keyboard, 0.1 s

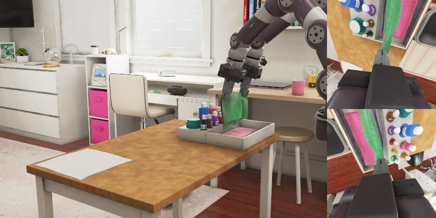R 341 263 1727, -21 97 15, -77 -26 58, 2. L 245 261 1594, -21 97 16, 77 26 -58, 3. Base. Camera 465, 0 19 98, 100 2 0

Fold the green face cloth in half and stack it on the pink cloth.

R> x2 L> z3 B -2 -13 0.0
